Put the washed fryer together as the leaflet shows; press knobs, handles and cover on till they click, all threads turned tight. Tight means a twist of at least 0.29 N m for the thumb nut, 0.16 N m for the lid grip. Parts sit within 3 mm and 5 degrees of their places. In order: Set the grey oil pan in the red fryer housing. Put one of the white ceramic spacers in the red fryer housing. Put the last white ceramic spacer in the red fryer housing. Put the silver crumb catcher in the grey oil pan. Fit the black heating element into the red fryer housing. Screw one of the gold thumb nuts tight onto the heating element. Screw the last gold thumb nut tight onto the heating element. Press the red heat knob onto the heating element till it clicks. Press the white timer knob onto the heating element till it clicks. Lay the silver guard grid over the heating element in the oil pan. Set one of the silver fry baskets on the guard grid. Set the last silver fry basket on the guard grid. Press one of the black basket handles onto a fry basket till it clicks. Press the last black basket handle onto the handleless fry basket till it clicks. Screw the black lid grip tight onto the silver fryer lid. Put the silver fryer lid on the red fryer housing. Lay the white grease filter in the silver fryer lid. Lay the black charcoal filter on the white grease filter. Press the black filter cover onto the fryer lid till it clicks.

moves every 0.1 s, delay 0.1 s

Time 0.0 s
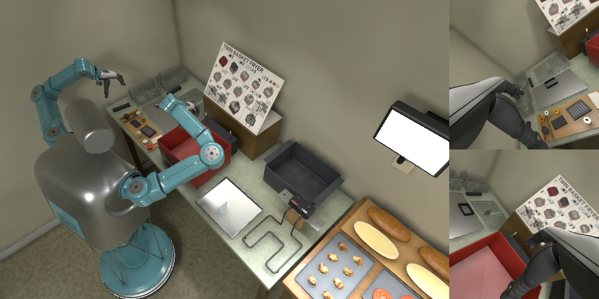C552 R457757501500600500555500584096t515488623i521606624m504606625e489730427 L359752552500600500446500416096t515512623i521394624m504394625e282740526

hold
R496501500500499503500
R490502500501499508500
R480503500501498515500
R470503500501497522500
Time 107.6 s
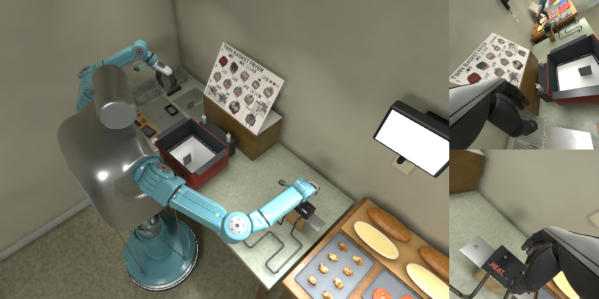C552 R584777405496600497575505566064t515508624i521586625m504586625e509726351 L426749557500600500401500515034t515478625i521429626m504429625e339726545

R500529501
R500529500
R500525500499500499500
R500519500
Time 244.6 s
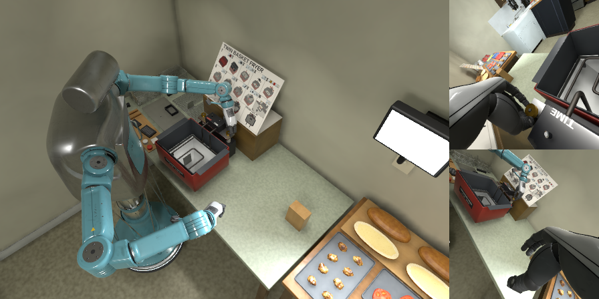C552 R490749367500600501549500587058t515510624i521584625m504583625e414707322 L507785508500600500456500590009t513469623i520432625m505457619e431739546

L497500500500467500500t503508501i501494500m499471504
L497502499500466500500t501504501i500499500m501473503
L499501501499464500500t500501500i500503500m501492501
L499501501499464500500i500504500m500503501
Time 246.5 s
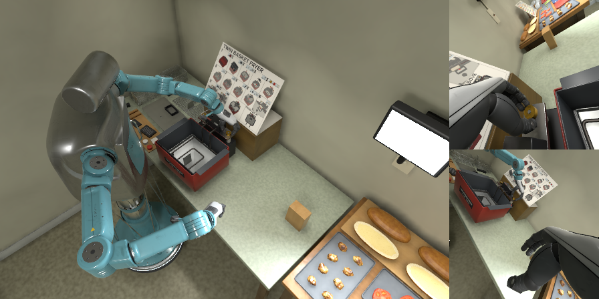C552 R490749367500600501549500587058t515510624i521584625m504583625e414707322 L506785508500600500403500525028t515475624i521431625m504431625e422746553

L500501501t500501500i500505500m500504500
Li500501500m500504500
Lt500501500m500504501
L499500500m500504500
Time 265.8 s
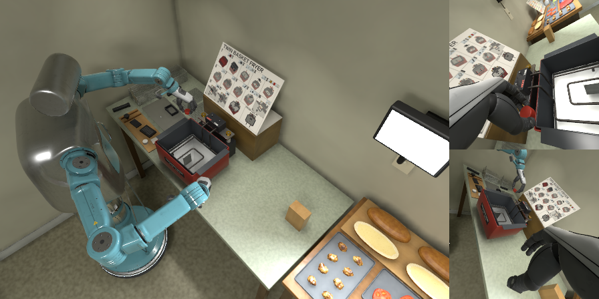C552 R480749393500600500525500597058t515510624i521584625m504583625e418707329 L454770532500600498401500512022t514471624i521434625m504433625e364740560

L552495495501494499500
L551498492501494499500
L548501491500495499500
L530502494501496499500
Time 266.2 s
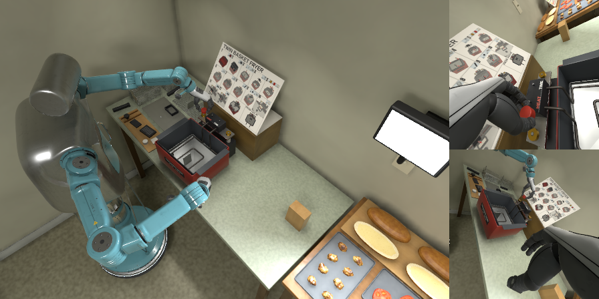C552 R480749393500600500525500597058t515510624i521584625m504583625e418707329 L476768530500600498400500504022t514471624i522435625m504433625e383734547

L511502498501498499500
Lt502489497i499508498m501504499
Lt502491498i499506498m501503499
hold
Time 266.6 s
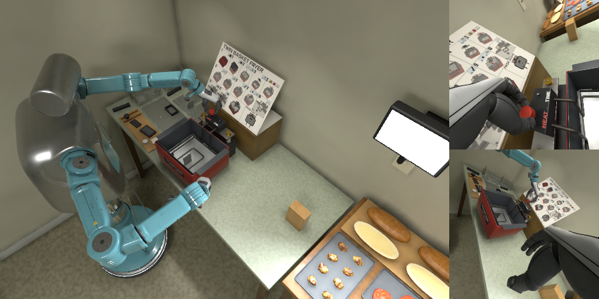C552 R480749393500600501525500597058t515510624i521584625m504583625e418707329 L484768528500600498400500500022t514471624i521435625m504433625e389730540

Lt501491498
L500500500501500500500
L500500499502500500500
L501502499
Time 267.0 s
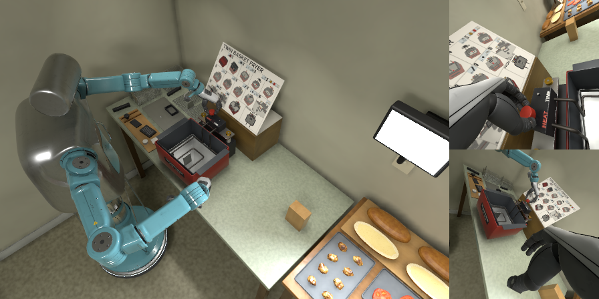C552 R480749392500600501525500597058t515510624i521584625m504583625e418707329 L484768528500600499400500500023t515472624i521434625m504433625e389731540

L500507499
L500511500
L500512500
L500510500
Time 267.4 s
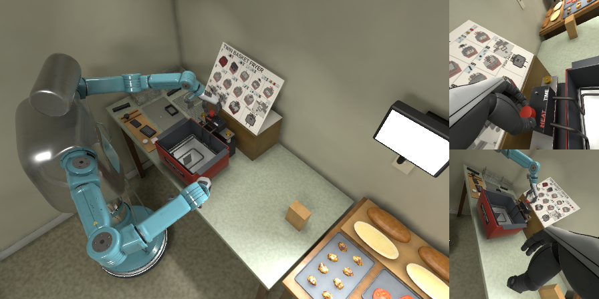C552 R480749392500600501525500597058t515510624i521584625m504583625e418707329 L484771528500600500400500500023t515472624i521434625m504433625e389732540

hold
hold
hold
Lt500495499i500503500m500501500
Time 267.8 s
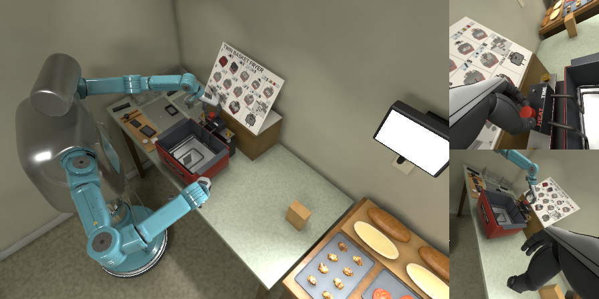C552 R480749392500600501525500597058t515510624i521584625m504583625e418707329 L484773528500600500400500500023t515472624i521434625m504433625e388733539

Lt500499500i500501500m500501500
L500500500t500501500i500499500m500499500
Lt500502500i500499500m500498500
Lt500502500i500498500m500497500
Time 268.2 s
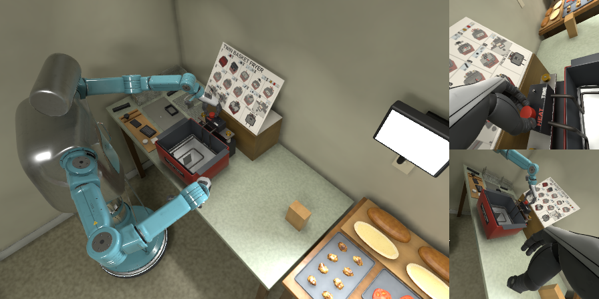C552 R480749392500600501525500597058t515510624i521584625m504583625e418707329 L484773528500600500400500500025t515473624i521433625m504433625e388733539

Lt500503500i500497500m500497500
Lm500499500
Lm500499500
Li500499500
Lt501501500i500499500
L500498500
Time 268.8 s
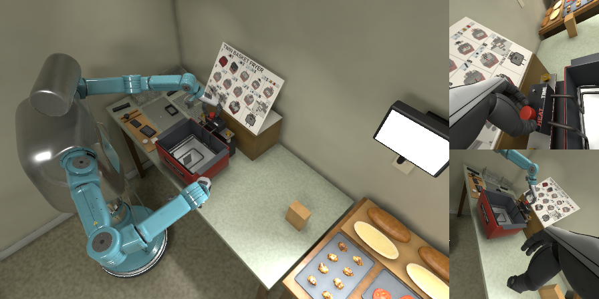C552 R480749392500600501525500597058t515510624i521584625m504583625e418707329 L484773528500600500400500500032t514477624i521430625m504429625e388733539

L500493500
L497488500
L491485500
L487490501e491498514
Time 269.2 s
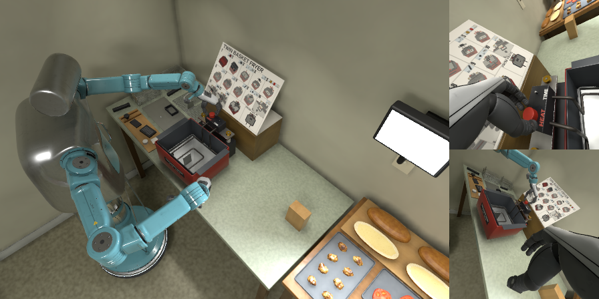C552 R480749392500600501525500597058t515510624i521584625m504583625e418707329 L483770528501600500400501500033t515477624i521429625m504429625e388732540

L487501501e491502512
L491509500
L496513499500500501500
L499513500m500499500
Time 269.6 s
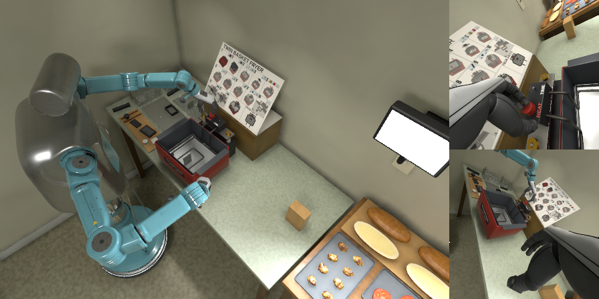C552 R480749393500600501525500597058t515510624i521584625m504583625e418707329 L478770528501600500400501500033t515477624i521429625m504429625e384733545

L499517500
L498518500i500498501m500498501
L498517500
Lm500497502
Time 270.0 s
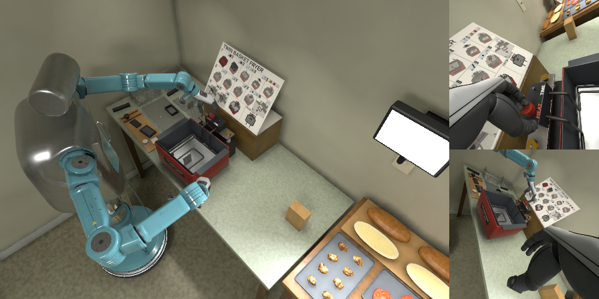C552 R479749392500600501525499597058t515510624i521584625m504583625e418707329 L479770528503600500400503500032t515477624i521430625m504430624e384734545

hold
Li500496501
L498515500i500496502m500496503
L498512500m500495503
L498506500i501495502
L499497500
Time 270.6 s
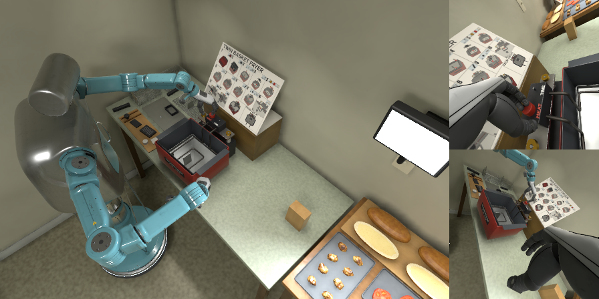C552 R479749392500600501525499597058t515510624i521584625m504583625e418707329 L479770528503600500400503500032t515477624i521430625m504430625e384734545

L500487500
L501477500
L499478500i500502499m500502499
L499488499
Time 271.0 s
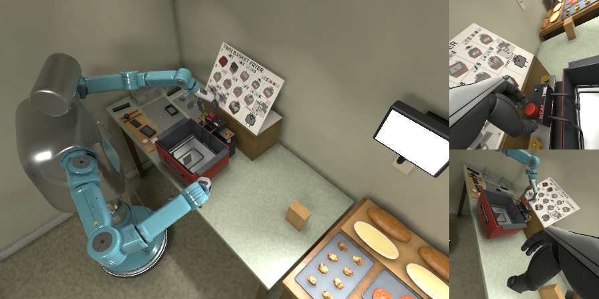C552 R480749393500600501525500597058t515510624i521584625m504583625e418707329 L479765528500600500400500500036t515477624i522426627m504426627e385731545

Li499502499m500502498
Lm500501499
hold
L495500500500502500500t500504500i500496500m500496500
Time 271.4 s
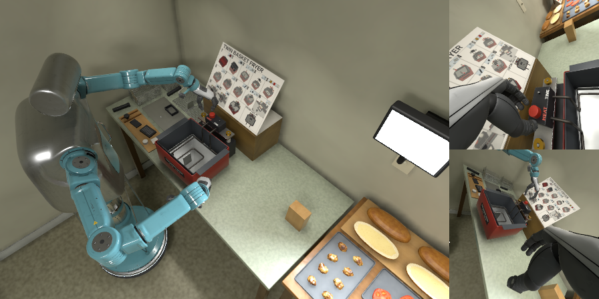C552 R480749393500600501525500597058t515510624i521584625m504583625e418707329 L478762528500600500400500500034t515477624i521428626m504428625e385730545

L486501500500504500500
L473503501500507500500t500504500
L458506500500511500500i500499500
L449510500500514500500
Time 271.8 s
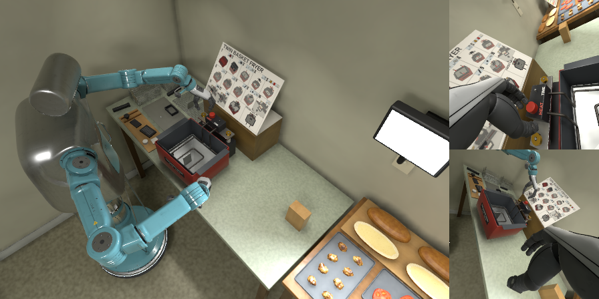C552 R480749392500600501525499597058t515510624i521584625m504583625e418707329 L472763528500600500400500506041t515481624i521425626m504425625e381732549

L446515500500515500500
L446518499499514501500e455511526
L446519499499514501500
L446519499500515501500
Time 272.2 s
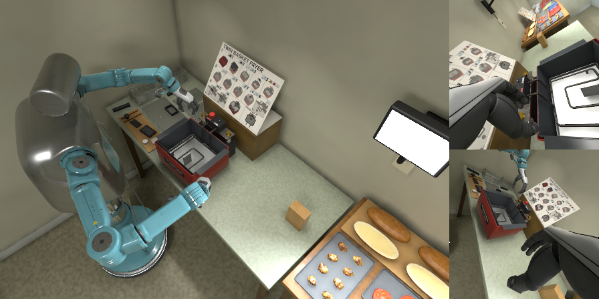C552 R480749393500600501525499597058t515510624i521584625m504583625e418707329 L450768528501600501403501526042t515482624i521424626m504424625e363739561

L446519499500515501500
L446519499499515501500
L447520500499515501500
L449523500500514501500
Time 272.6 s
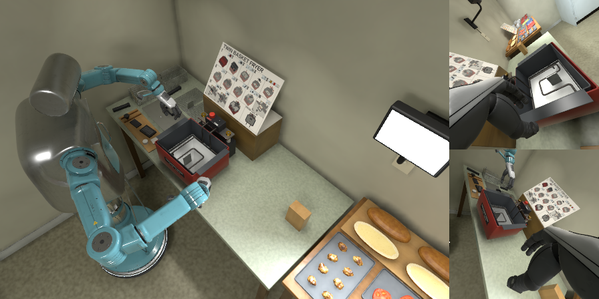C552 R480749392500600501525499597058t515510624i521584625m504583625e418707329 L428776528501600500411500546042t515482624i521424626m504424625e342741569

L451527499500513501500
L455533499499512500500
L459538499499511500500
L463542499500510501500
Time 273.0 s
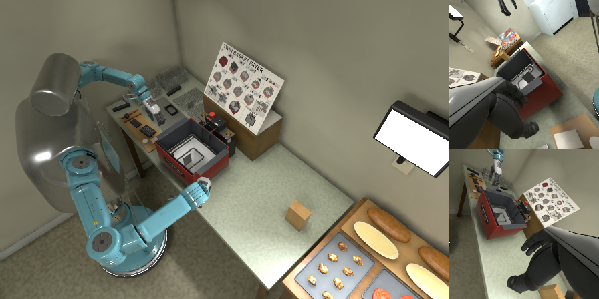C552 R480749392500600501525499597058t515510624i521584625m504583625e418707329 L407787527501600500422500562042t515482624i521424626m504424625e323738572

L466544500500509501500
L467546500500509500500
L468546500500509500500
L476535500500507500500
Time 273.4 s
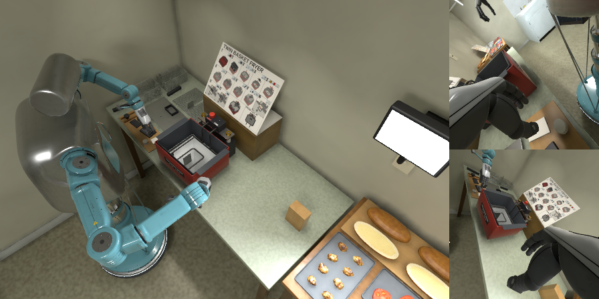C552 R480749392500600501525499597058t515510624i521584625m504583625e418707329 L392806527500600500431500573042t515482624i521424626m504424625e313737571

L488517500
hold
hold
hold
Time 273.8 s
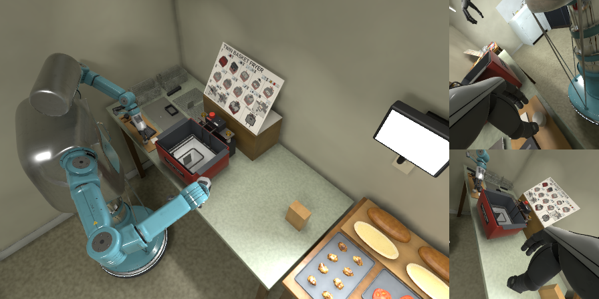C552 R480749392500600501525500597058t515510624i521584625m504583625e418707329 L385815527500600500436500577042t515482624i521424626m504424625e311738570

L501504500
L501510500
L500517499500500501500
L500522500
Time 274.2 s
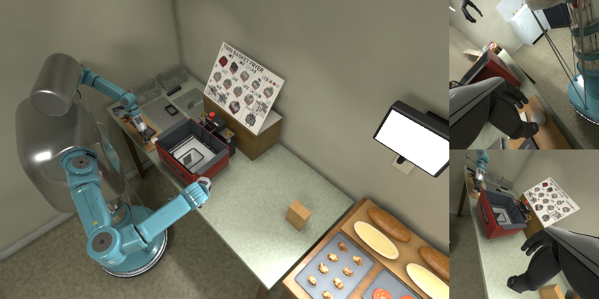C552 R480749392500600501525500597058t515510624i521584625m504583625e418707329 L386818527500600500436500577042t515482624i521424626m504424625e311739569

L500521500
L500517500
L500510500
hold
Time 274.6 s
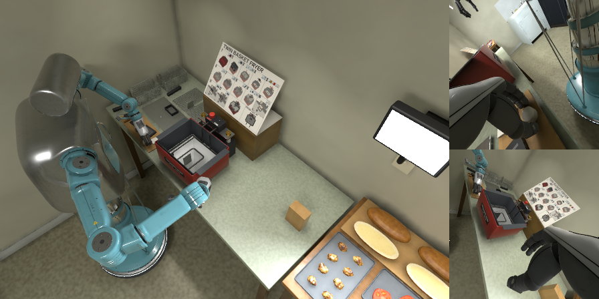C552 R480749393500600501525500597058t515510624i521584625m504583625e418707329 L386826527499600500436500577042t515482624i521424626m504424625e313744567

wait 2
Lt500494500i500506500m500506500
Lt500489500i500511500m500511500
Lt500496500i500502500m500501500
Lt500492498i500505498m500502499
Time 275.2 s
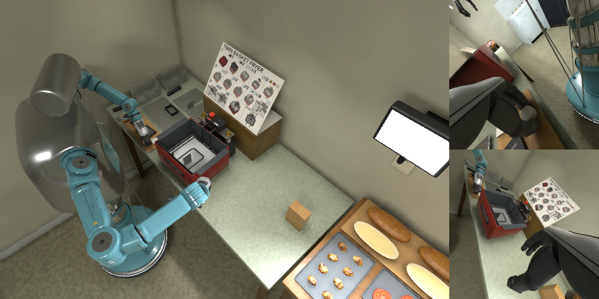C552 R480749393500600501525500597058t515510624i521584625m504583625e418707329 L386826527500600500436500577032t515477624i521429626m504429625e313744567

Lt500498500i500504500m500504500
Lt500497500m500505500
Lt500504501i500498501m500504501
Lt500497499i500501499m500499499
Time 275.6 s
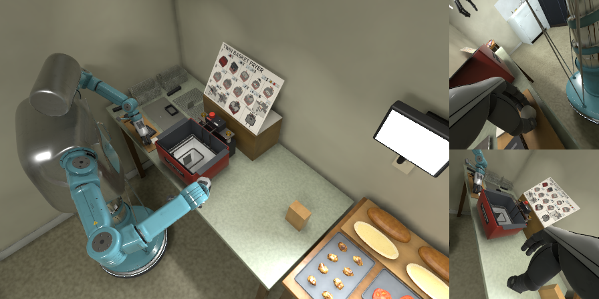C552 R480749392500600501525500597058t515510624i521584625m504583625e418707329 L386826527500600500436500577025t515474624i521433626m504433625e313744567

Lt501490498i500505498m500501499
Lt501486496i500508497m500502498
L500499500t501491498i500506498
L500497500i500507498m500504499
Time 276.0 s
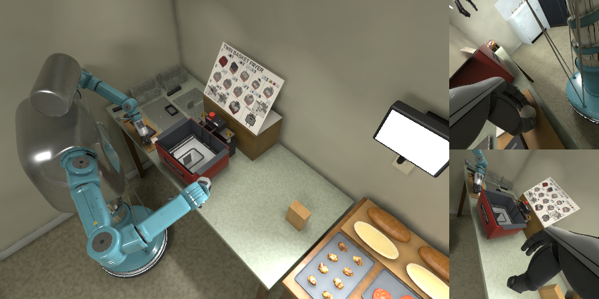C552 R480749393500600501525500597058t515510624i521584625m504583625e418707329 L386826527500600500436500577023t515472624i521434625m504433625e313744567

L500491500
L500483500i499507499
L500477500t500492498
L501473500
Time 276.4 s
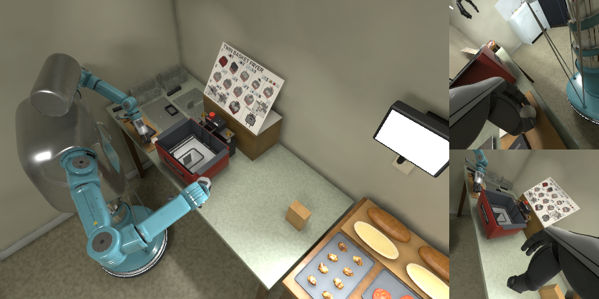C552 R480749393500600501525500597058t515510624i521584625m504583625e418707329 L385822527500600500436500577022t515472624i521434625m504434625e312742568

L501477500
L500488500
hold
L500500500
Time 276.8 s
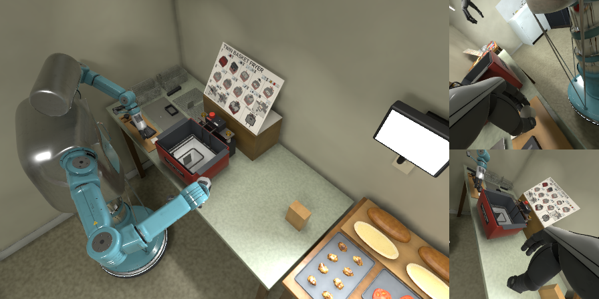C552 R480749392500600501525500597058t515510624i521584625m504583625e418707329 L386814527500600500436500577022t515472624i521434625m504434625e311738570

hold
B504501500
B516504500
B531509501
B543512502
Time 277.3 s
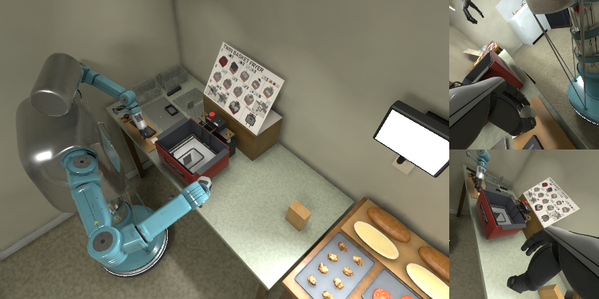C552 R481749394500600501525499597058t515510624i521584625m504583625e421707331 L387813528500600500436500577022t515472624i521434625m504434625e313737572

B547513502
B544513501
B534510501
B519505501
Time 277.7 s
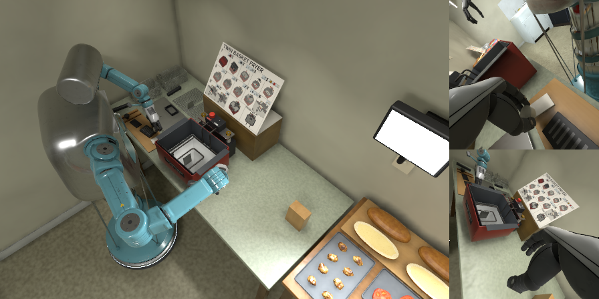C552 R497749409499600500524500597058t515510624i521584625m504583625e436707344 L402814543499600500435500576022t515472624i521434625m504434625e327738585

hold
hold
hold
hold
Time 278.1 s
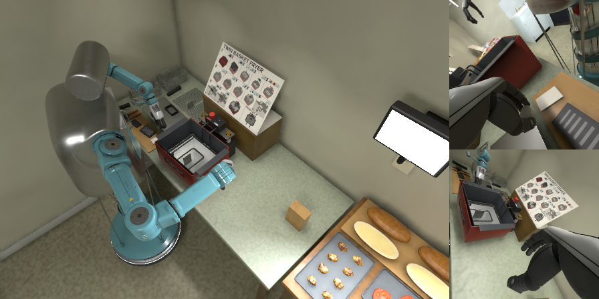C552 R501749412500600501524500597058t515510624i521584625m504583625e440707348 L406814546500600500435500576022t515472624i521434625m504434625e331738588

hold
hold
hold
hold
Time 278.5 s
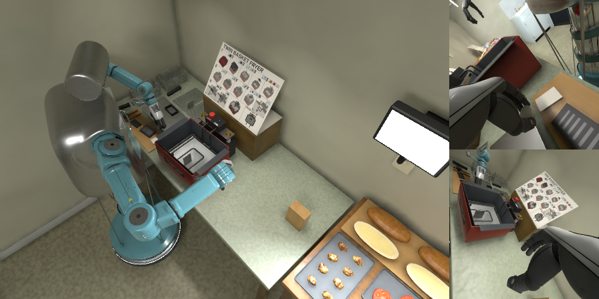C552 R501749412500600501524500597058t515510624i521584625m504583625e440707348 L406814546500600500435500576022t515472624i521434625m504434625e331738588

hold
hold
L503493499
L507484498500499500500
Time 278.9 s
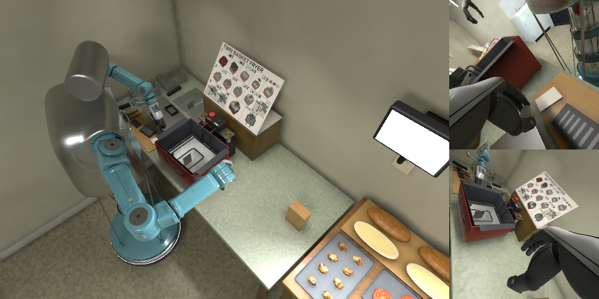C552 R501749412500600501524500597058t515510624i521584625m504583625e440707348 L406814546500600500435500576022t515472624i521434625m504434625e331738588

L514471496500498500500
L520461494500498500500
L524455492500498500500
L526455491500497500500
